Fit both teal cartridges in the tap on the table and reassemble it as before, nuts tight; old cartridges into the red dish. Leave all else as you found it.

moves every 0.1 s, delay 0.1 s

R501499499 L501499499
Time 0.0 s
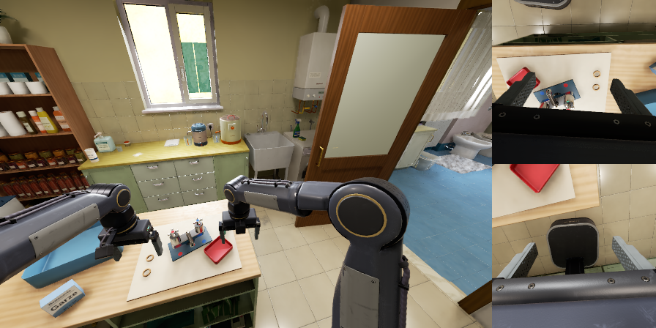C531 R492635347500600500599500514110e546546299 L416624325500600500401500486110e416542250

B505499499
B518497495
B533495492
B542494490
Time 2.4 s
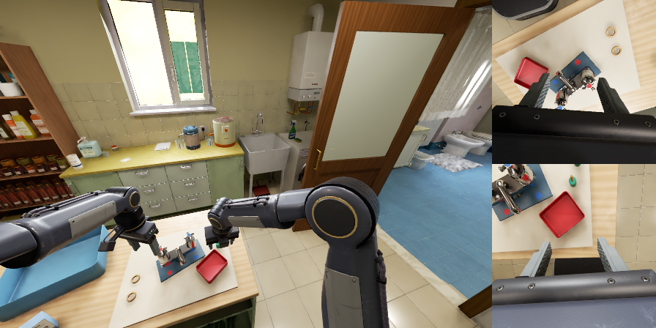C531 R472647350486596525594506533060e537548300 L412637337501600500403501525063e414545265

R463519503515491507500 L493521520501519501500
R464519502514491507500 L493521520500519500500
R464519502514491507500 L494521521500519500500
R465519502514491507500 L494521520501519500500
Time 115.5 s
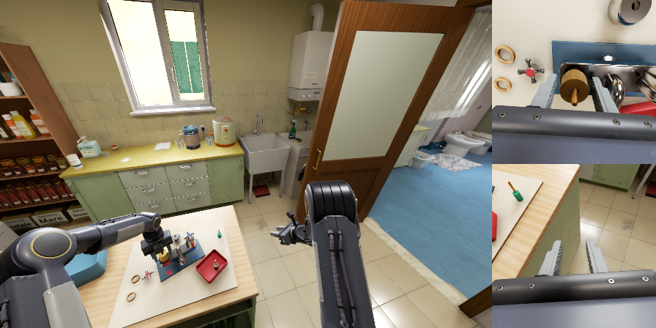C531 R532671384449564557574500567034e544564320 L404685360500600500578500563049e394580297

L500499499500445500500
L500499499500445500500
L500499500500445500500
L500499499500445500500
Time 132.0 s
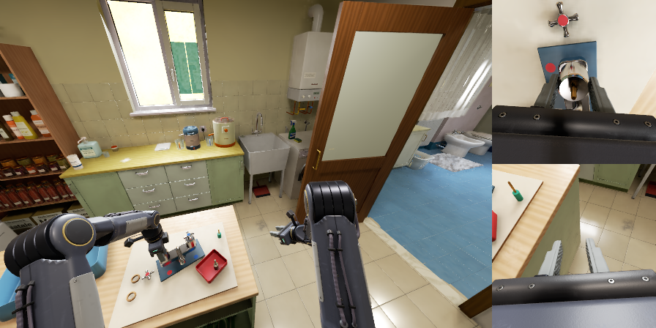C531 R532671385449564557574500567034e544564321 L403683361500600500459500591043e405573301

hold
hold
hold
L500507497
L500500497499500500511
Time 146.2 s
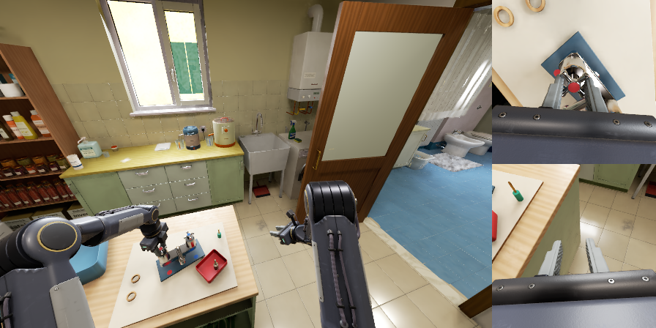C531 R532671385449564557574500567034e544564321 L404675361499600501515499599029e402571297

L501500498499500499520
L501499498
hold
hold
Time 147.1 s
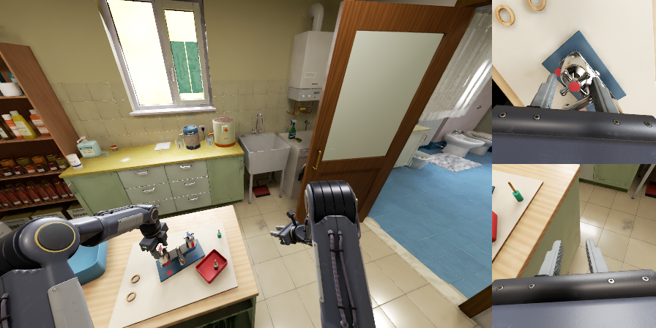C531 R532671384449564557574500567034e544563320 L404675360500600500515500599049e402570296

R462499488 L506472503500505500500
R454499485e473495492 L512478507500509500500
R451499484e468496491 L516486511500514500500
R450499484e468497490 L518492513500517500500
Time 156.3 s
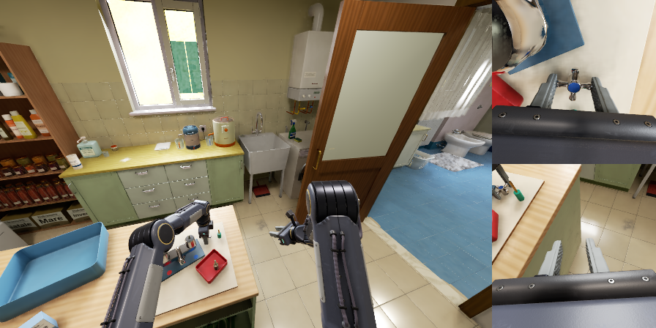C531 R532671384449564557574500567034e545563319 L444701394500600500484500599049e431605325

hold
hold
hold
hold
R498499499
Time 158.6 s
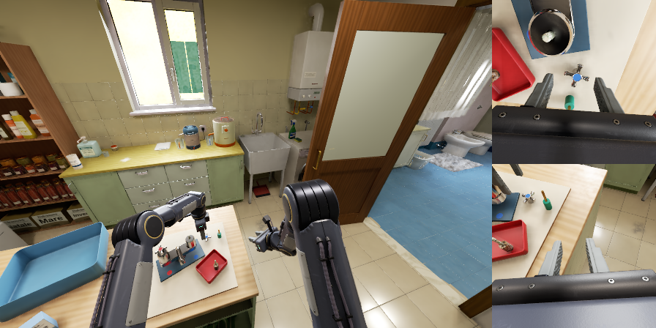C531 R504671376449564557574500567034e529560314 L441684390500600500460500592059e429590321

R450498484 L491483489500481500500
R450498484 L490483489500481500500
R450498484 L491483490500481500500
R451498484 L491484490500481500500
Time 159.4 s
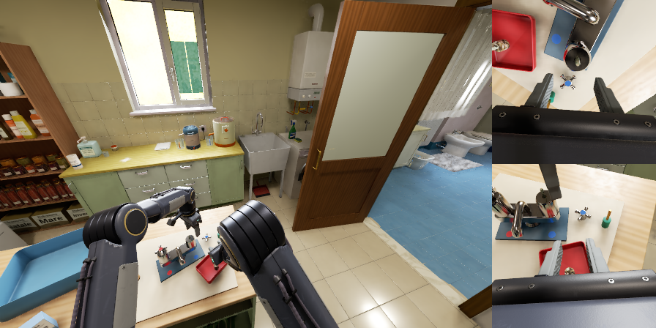C531 R460670363449564557574500567034e499561296 L433671382500600500416500555059e426575312

R451498485 L494488492500481500500
R450500488 L495495493500485500500
R451505494 L496507495500492500500
R458509501 L498511497
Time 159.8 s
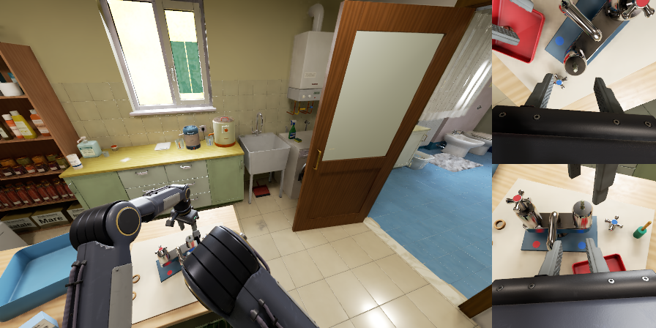C531 R439670357449564557574500567034e487566286 L430666379500600501405500531059e426571309

R472510507 L499507498
R485508507
R496504504
hold
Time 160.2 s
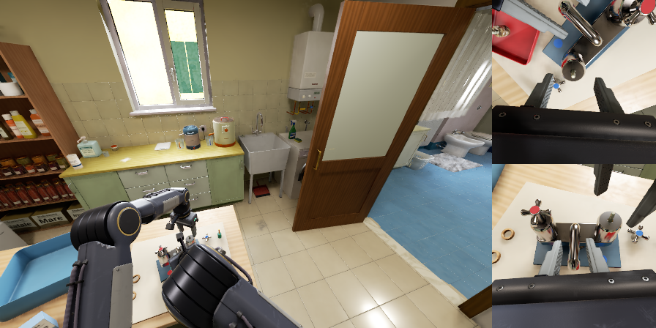C531 R425674359449565557574500567034e480574284 L429669378500600500404500529059e426572310

hold
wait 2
L501499499
R503498500
L502499499
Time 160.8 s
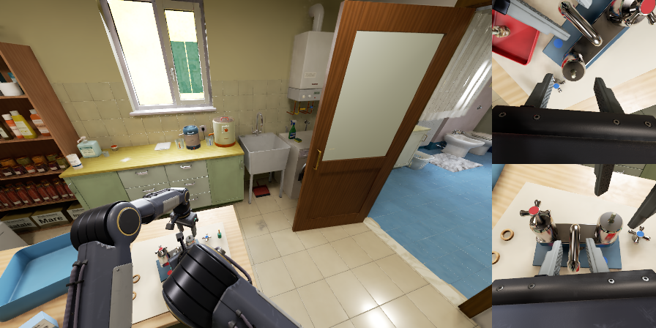C531 R425674359449564557574500567034e480574285 L429669378500600500404500529059e426572310

hold
hold
hold
R496509505 L501502498
R490518512 L501506497
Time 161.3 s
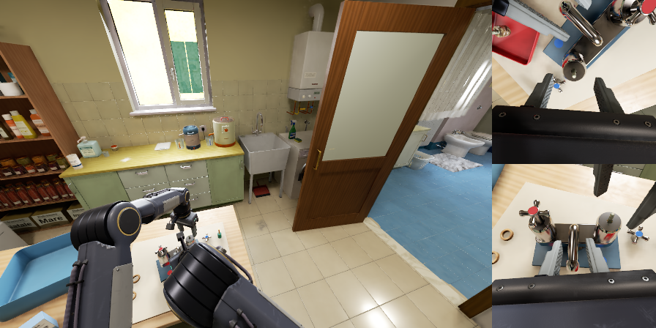C531 R425674359449564557574500567034e481574285 L430669378500600500404500529059e426572310

R486524516 L500513498
R486522515 L500518499
R489517512 L501520499
R492512509 L501518499
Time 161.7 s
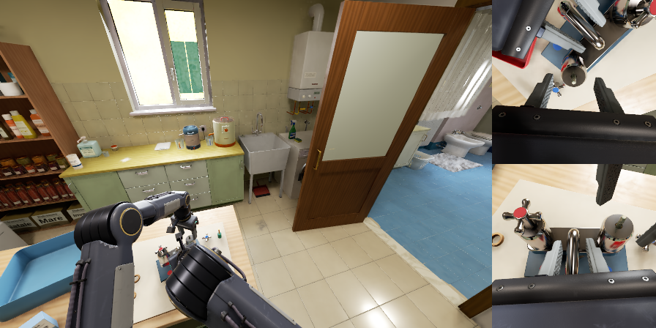C531 R420683365449565557574500567034e477584291 L429675378500600500404500529059e426574311

R496511504 L501512499
R500513500 L501508499500500500460
R501516499 L501504499500500500460
R504521497 L501502500500500500460
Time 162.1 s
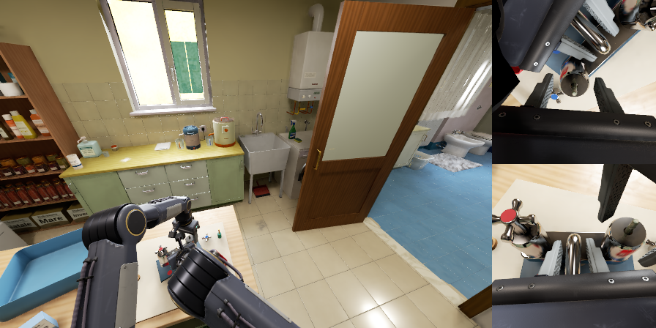C531 R417687369448563558574500567034e475590293 L429681378500600500404500529059e425577314

R506522497498501498500
L500500500500500500460
L501500500500500500490
L501500500500500500490
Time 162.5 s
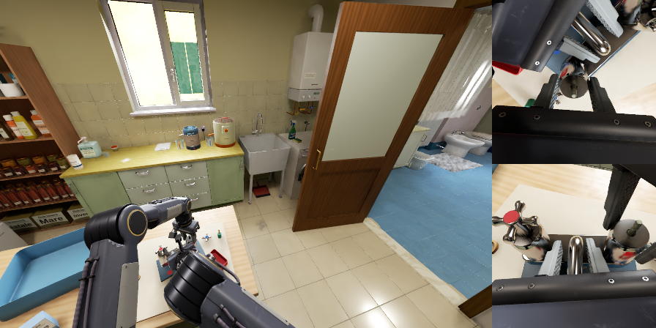C531 R416687370446560559574500567034e473592292 L429681379500600500404500529044e425578315

L501500500500500500490
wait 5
L501495500
L501490500
L501483500
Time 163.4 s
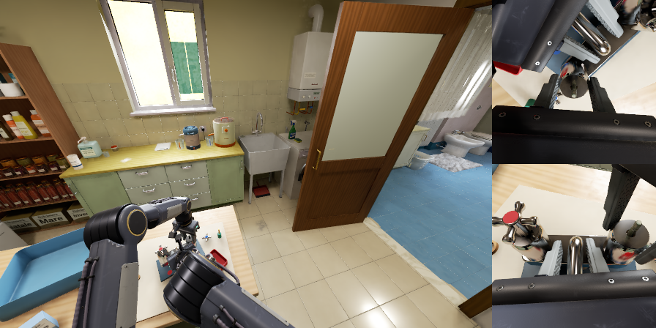C531 R416687369446560560574500567034e473592292 L429681378500600500404500529044e425578314

R508521495 L502474500
R508514495 L501465500
R507506496 L500460500499501500500
R505498497 L497459502499504500500
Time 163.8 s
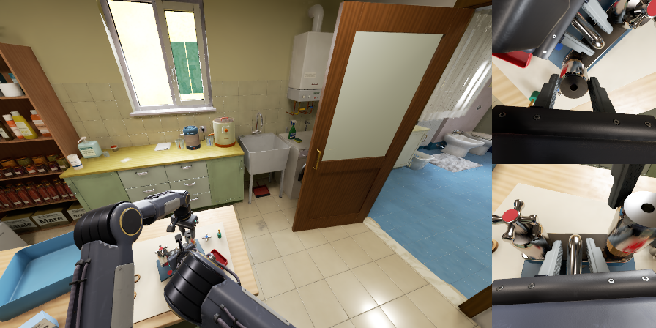C531 R417687369447561559575500567034e474591292 L429670379500600500404500529044e426573311

R505489496 L494464504500508500500
R509479491 L494478504500513500500
R515474482 L495493503500517500500
R522471474e510467479 L495502503500520500500
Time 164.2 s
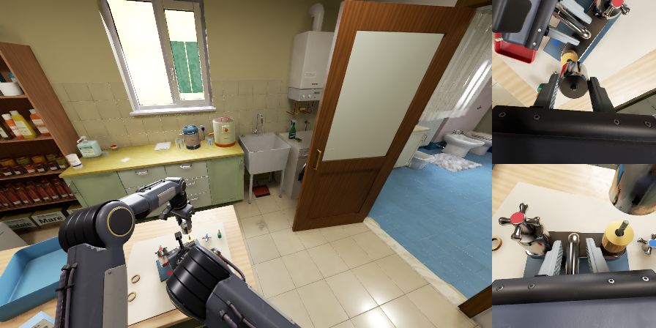C531 R420681366449564558575500566034e477585291 L427658380500600500410500543044e425569307

R529471472e513465476 L496504503500520500500
R539475479 L495505503500519500500
R547484491 L494506504501518500500
R552492504 L493508505501519500500
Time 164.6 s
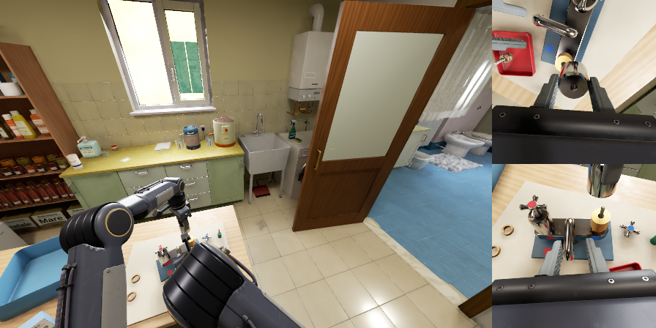C531 R433670356449564557575500567034e483570283 L425660382500600500426500567044e422572309

R554498511 L493508505500520501500
R554501515 L494508505500519501500
R553501515e529492529 L493507505500519500500
R553500515e530494528 L493507504500519500500
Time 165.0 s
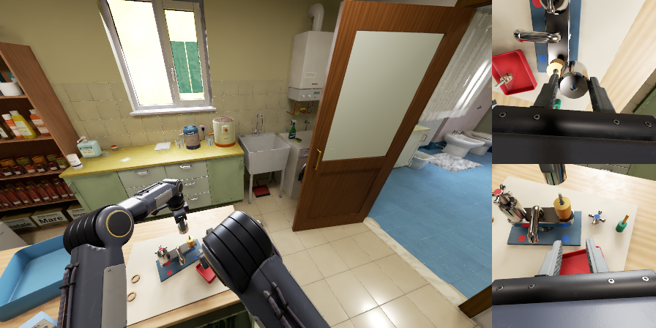C531 R456670361449564557575500567034e495562292 L421663384500600500448500585044e419576310

R553500515e533495528 L493507504501519500500
R552501515e535497527 L494508504501519500500
R552501514e537498526 L493507505500519500500
R552501515e538499524 L494507504500519500500
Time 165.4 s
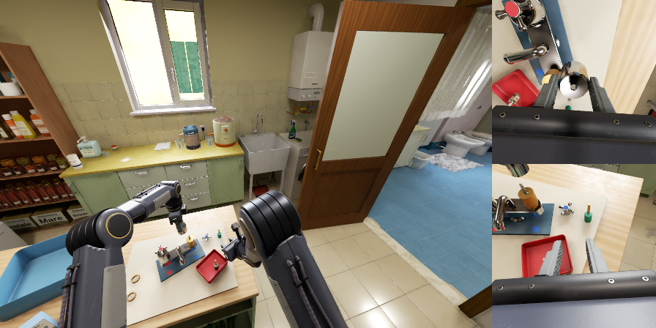C531 R478670368449564557575500567034e509560304 L418667386500600500475500597044e417580312

R554501515e539500522 L495508504500520500500
R553501515e538502518 L495508503500519501500
R553500515e538503516 L495508503500519500500
R553500515e536504514 L495511503500519500500
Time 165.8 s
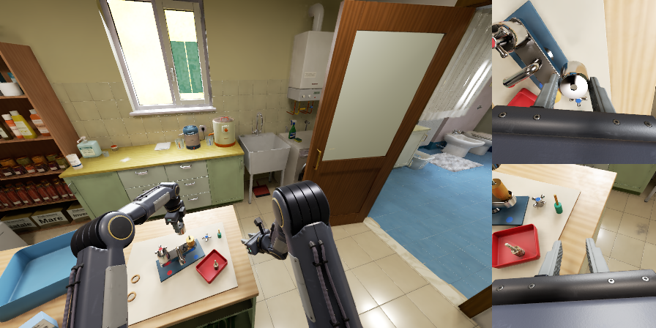C531 R500670374449564557575500567034e525559312 L415671388500600500503500600044e415585314

R553500515e534505513 L494516503500516500500
R551501515e531507511 L495532503501510500500
R548501514e527508509 L495545502
R540501511e521508508 L497545500
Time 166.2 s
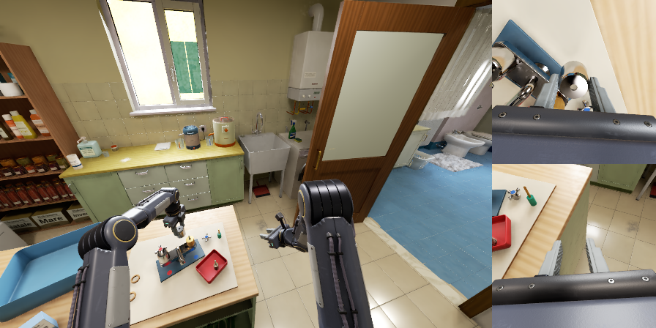C531 R522671381449564557575500567034e540561318 L413681390500600500523500597044e413591316

R529500507e514506506 L499533500
R514499503 L501519500
R505499501 L500512499
L500505499
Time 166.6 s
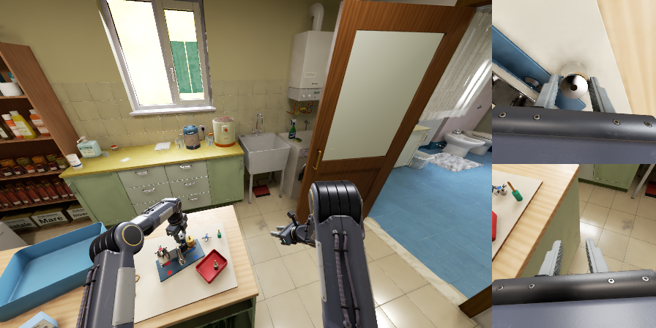C531 R533671384449564557575500567034e547563319 L412694390500600500523500597044e413601319

R500500499
hold
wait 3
R499499499
R498499499
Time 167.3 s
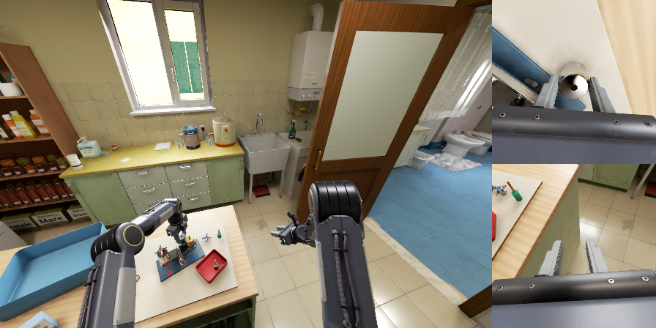C531 R533671384449564557575500566034e547563320 L412695390500600500523500597044e413601319

hold
hold
hold
L500499499
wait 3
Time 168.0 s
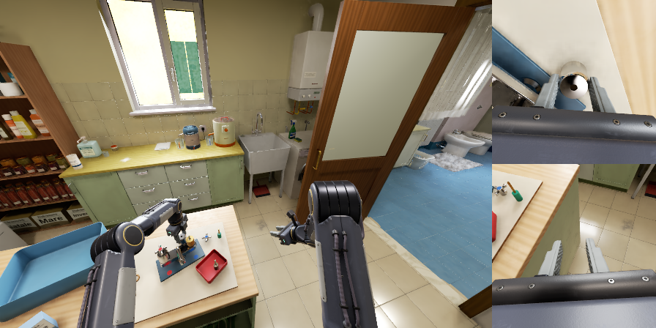C531 R532671384449564557575500566034e546563320 L412695390500600500523500597044e413601319

L500499499500500500515
hold
hold
hold
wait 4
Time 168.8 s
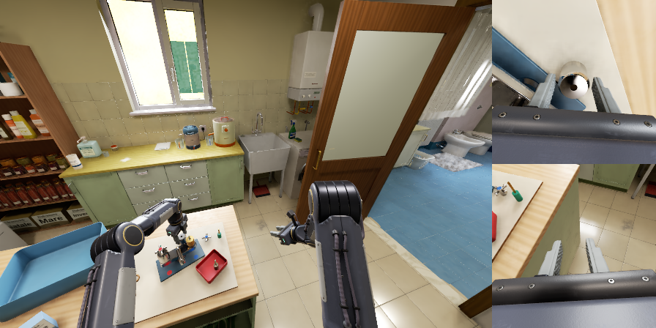C531 R532671384449564557575500566034e546563319 L412695390500600500523500597059e413601319

L500495499
L500483498
L502472497500501500491
L505471495500505500500
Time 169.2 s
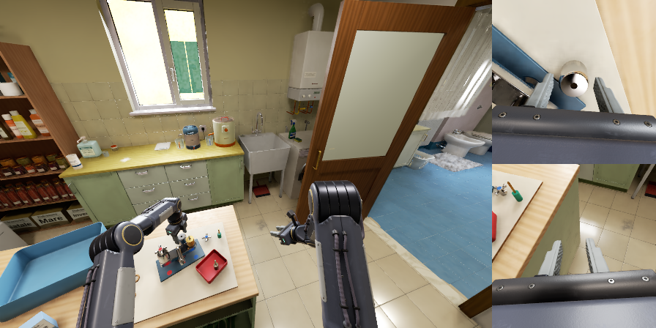C531 R532671384449564557575500566034e547563319 L412692390500600500523500597059e413599318

L507477495499510500500
L506484495499515500500
L505489495500518500500
L505491495500518500500
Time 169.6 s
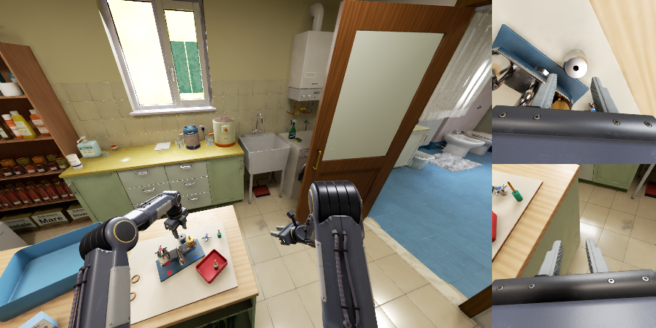C531 R532671384449564557575500566034e546563320 L414682389500600500536500593050e413592316

L507491494500519500500
L508491494500519500500
L508490494500519500500
L508490494500519500500
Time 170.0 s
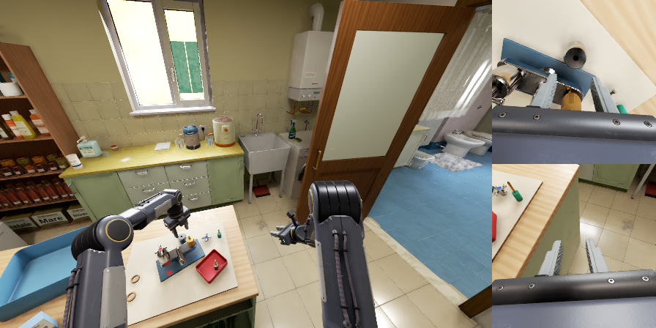C531 R532671384449564557575500566034e546563320 L417678387500600500561500580050e412589314

L507490493500519500500
L507491493500519500500
L508490493500519500500
L508490494500519500500
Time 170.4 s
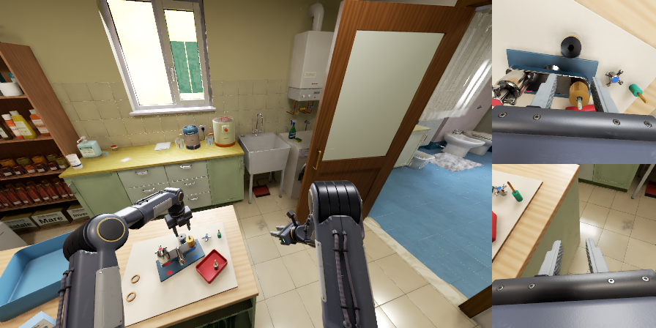C531 R532671384449564557575500566034e546563320 L420674384499600500580500559050e411585312

L508490494500519500500
L508491493500519500500
L508491494500518500500
L507490494500518500500
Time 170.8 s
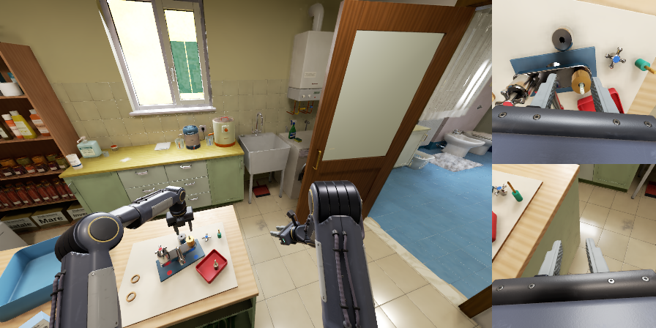C531 R532671384449564557575500566034e546563320 L424671382499600500594501534050e410582310

L507490494500519500500
L508491493499519499500
L507491494499519500500
L506493495500519500500
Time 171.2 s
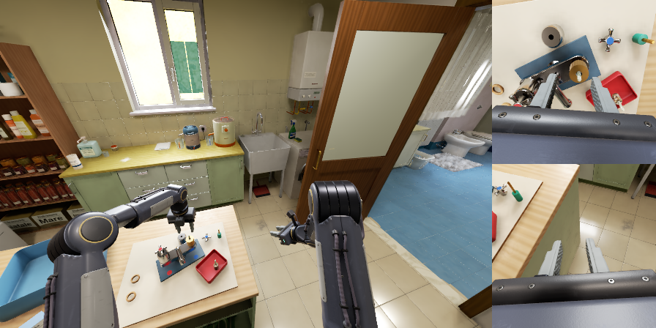C531 R532671384449564557575500566034e546563320 L427667380500600500600500507050e409580308

L505499496500516500500
L504509496500509500500
L504513497500503500500
L502508497
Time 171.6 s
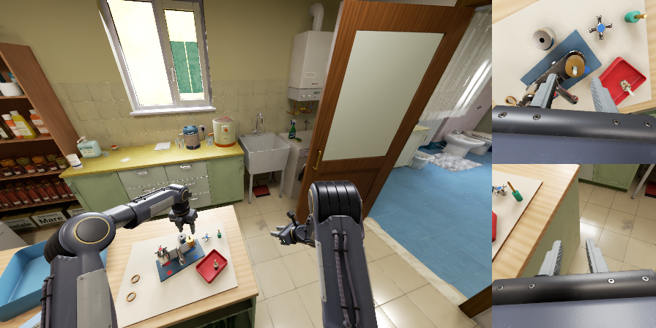C531 R532671384449564557575500566034e546563320 L429667378500600500599500484050e409580308

hold
hold
hold
L500499500
hold
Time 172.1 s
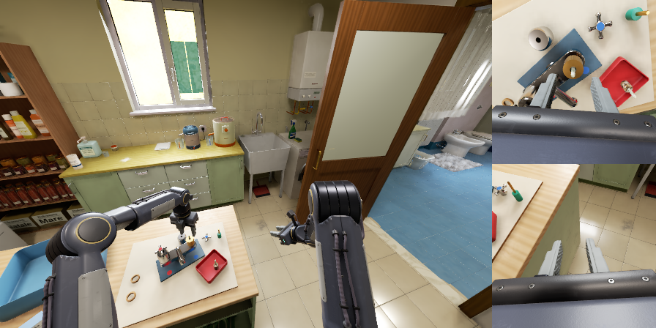C531 R532671384449564557575500566034e546563320 L430669378499600500599500484050e409580308

L500503500
L499509501
L499517501
L500524500
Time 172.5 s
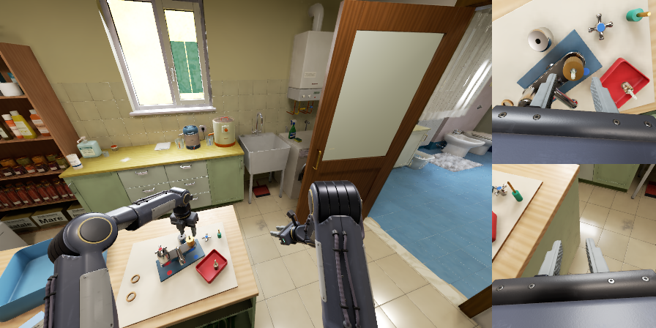C531 R532671384449564557575500566034e546563320 L429671378499600500599500484050e409581309

L500525499
L500525498
L500519499
L500512499
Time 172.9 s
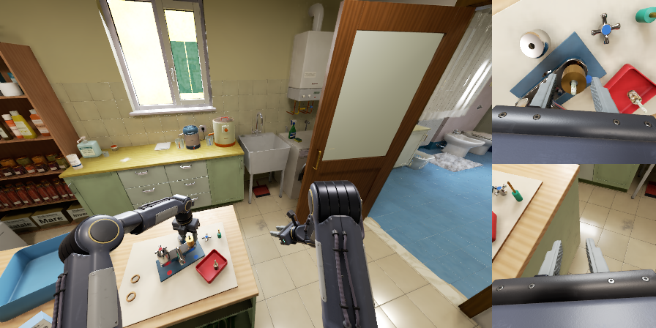C531 R532671384449564557575500566034e546563320 L429681378499600500599500484050e409587312

L500505499
L500502499
hold
L500499499500500500460
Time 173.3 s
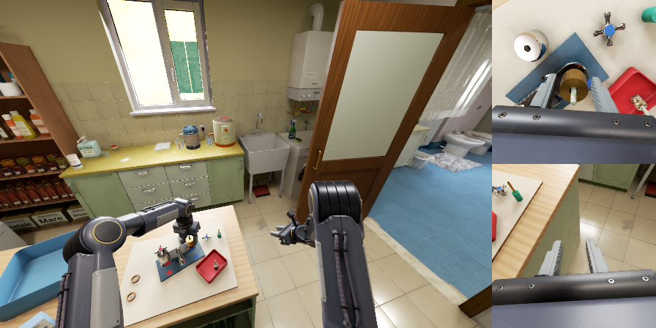C531 R532671384449564557575500566034e546563320 L429685378499600500599500484050e409588313

L500499499500500500460
L500499499500500500460
L500499499500500500460
L500499499501500500490
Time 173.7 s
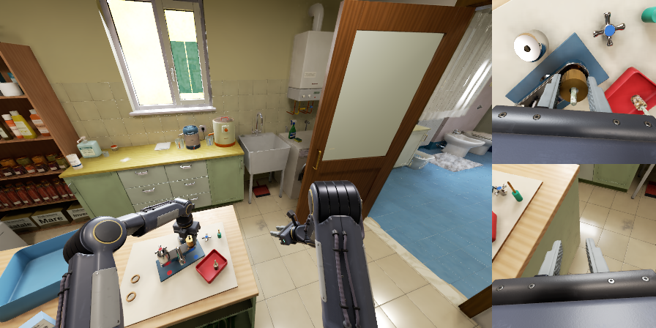C531 R532671384449564557575500566034e546563320 L429685378500600500599500484037e409589313

L500499499501500500490
L500499499500499500490
L500499499500482500500
L500499499500460500500
